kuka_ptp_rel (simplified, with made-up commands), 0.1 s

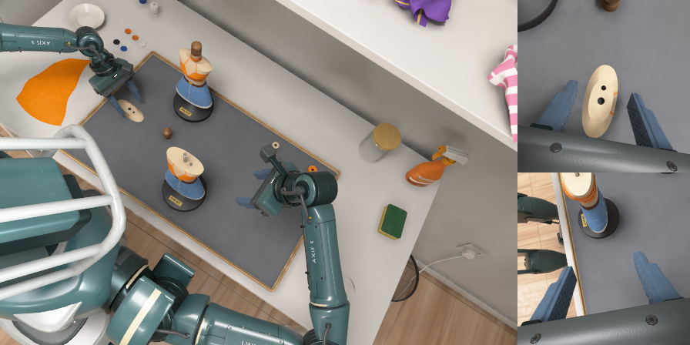R joints 130 74 -104 114 -48 86 -45, 358 -242 279, 0 51 -86, 100 -1 -1, 66. L joints 96 57 -112 97 -59 59 -68, 458 207 50, -5 -50 -86, -99 10 0, 57. Torso joints 327. Base. Camera 56 -276 1074, 40 4 -92, 52 -84 18

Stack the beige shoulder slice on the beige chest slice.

L: PTP_REL {A1 -1.02, A2 -0.25, A3 -0.11, A4 -0.38, A5 -0.28, A6 -0.82, A7 -0.47}
